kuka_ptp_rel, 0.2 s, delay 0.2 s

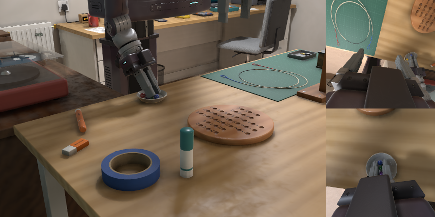R joints 39 20 75 101 -37 -45 -16, 318 -275 25, 55 10 -83, 18 -98 0, 15. L joints -32 31 6 100 0 43 32, 413 -34 225, 0 0 -100, 0 -100 0, 94. Torso joints 776. Camera 1075 -911 383, -69 61 -38, 67 74 -2

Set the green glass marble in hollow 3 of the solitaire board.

R: PTP_REL {A1 -0.01, A2 -1.29, A3 -0.51, A4 1.41, A5 -0.26, A6 0.32, A7 0.37}
R: GRIP(12.1)
L: PTP_REL {A1 0.01, A2 -0.08, A3 0.02, A4 0.10, A5 0.00, A6 -0.06, A7 -0.01}
